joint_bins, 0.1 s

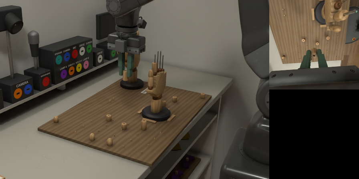R joints -2 30 88 0 61 -85, 529 -47 202, 1 0 -100, -100 5 -1, 17. Torso joints 480. Base. Camera 55 940 585, 38 -85 -38, -91 -42 3

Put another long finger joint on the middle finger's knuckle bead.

134 121 127 128 136 122 0 128 128 128 128
